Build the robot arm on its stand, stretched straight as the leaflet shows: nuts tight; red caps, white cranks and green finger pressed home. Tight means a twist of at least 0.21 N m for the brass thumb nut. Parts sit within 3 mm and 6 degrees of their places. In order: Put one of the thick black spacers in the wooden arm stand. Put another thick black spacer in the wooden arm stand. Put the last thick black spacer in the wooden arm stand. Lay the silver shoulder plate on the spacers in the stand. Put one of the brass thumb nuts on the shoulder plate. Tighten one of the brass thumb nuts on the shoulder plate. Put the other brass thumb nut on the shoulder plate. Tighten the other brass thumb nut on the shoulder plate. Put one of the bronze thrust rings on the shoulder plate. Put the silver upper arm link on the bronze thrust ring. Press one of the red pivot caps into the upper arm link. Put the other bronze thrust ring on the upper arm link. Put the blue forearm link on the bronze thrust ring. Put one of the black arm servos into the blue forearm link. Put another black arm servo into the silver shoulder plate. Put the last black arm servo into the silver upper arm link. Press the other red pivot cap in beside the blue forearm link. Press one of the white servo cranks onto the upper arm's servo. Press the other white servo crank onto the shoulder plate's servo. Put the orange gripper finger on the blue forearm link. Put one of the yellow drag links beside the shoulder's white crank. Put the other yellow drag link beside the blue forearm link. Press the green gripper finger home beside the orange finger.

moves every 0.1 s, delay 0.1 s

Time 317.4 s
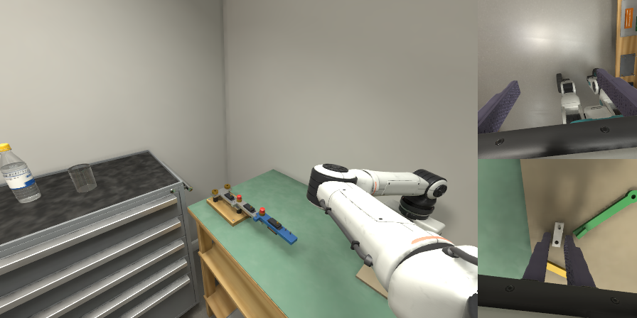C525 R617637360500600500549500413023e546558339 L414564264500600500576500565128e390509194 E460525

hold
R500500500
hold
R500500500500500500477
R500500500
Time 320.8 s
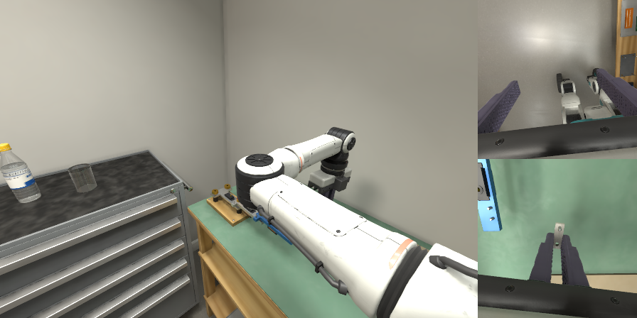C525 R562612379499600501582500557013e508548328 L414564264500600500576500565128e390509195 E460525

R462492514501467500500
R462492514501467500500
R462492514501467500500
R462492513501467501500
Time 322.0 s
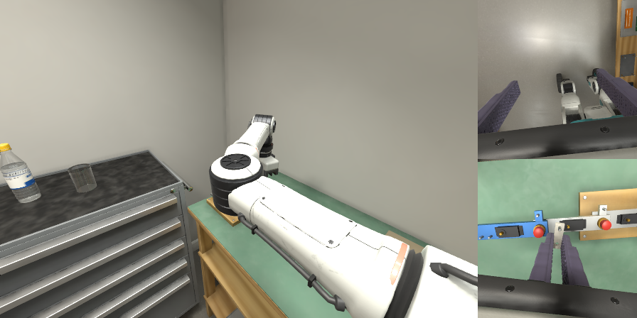C525 R513608396499600502449498586013e498545321 L414564264500600500576500565128e390509194 E460525

R487519505501489501500
R494517502
R498512500500499500500
R500506500
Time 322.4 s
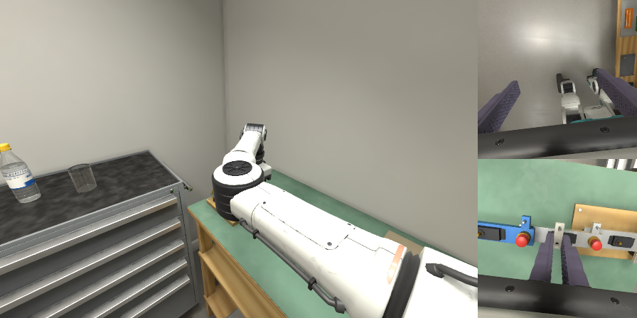C525 R508615397498600502437497578013e499548321 L414564264500600500576500565128e390509194 E460525

hold
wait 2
R500500499
R500502499
R500503499500499500500
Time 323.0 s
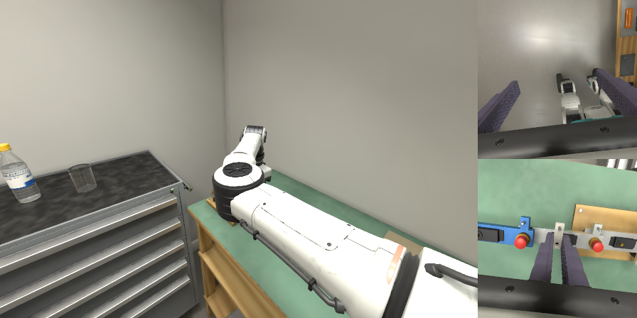C525 R508616397498600502437497578013e499549322 L414564264500600500576500565128e390509194 E460525

R500504500
R500504500
R500504500
hold
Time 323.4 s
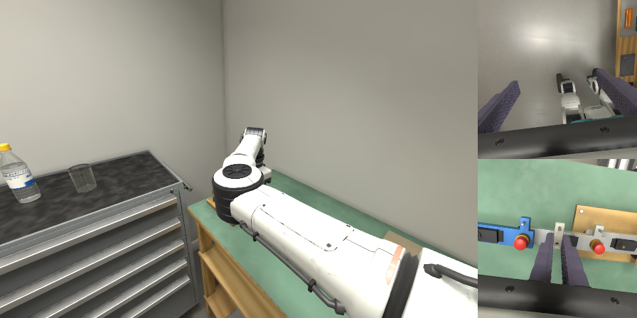C525 R508618397498600502437497577013e499550321 L414564264500600500576500565128e390509194 E460525

R500501500
hold
hold
R500504500
R500508500
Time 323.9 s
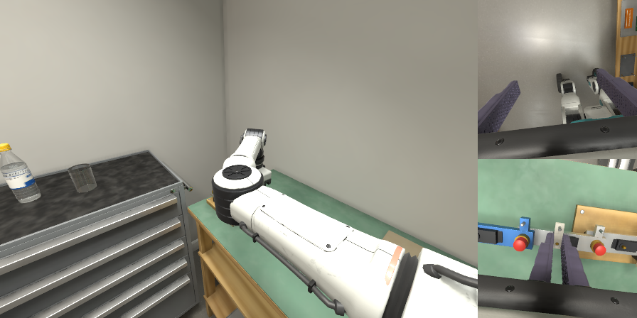C525 R508619397498600502437497577013e499550321 L414564265500600500576500565128e390509194 E460525

R500512500
R500515500
R500517500
R500518500
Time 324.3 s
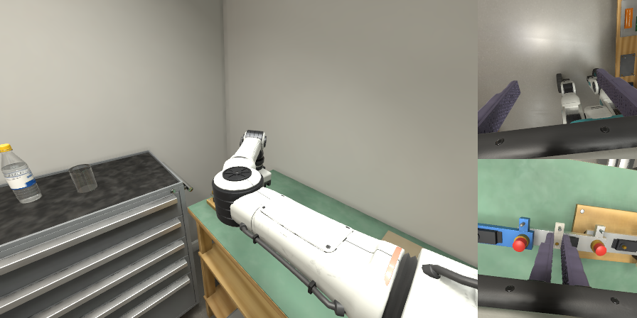C525 R508620398498600503437496577013e499551322 L414564265500600500576500565128e390509195 E460525

hold
R500517499
R500513499
R500508499
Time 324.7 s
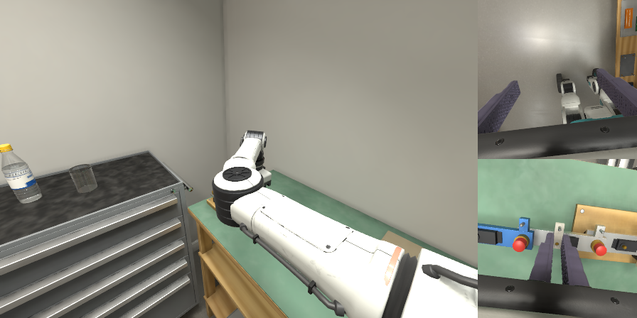C525 R508620398498600504437496577013e499551322 L414564265500600500576500565128e390509195 E460525

R500502499
R500497499
R500495499
R500493500
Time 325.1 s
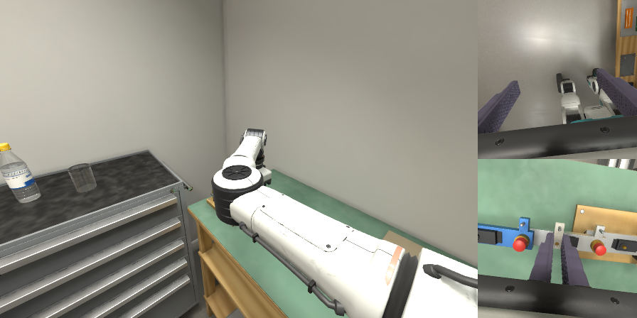C525 R508619397498600502437497577013e499550321 L414564264500600500576500565128e390509194 E460525

hold
hold
hold
R500504500
